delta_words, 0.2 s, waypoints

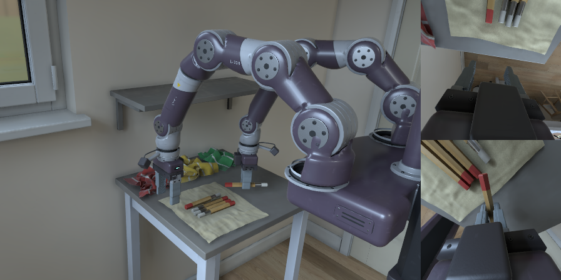R 149 569 1102, 1 100 0, -9 0 100, 16. L -104 534 941, 0 100 0, 62 0 -78, 66. Base. Camera 1407, 2 35 94, 100 -5 0

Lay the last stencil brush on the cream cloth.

R left 13 down 2 near 26 tipnear 1 ccw 9 close 6 B500500500
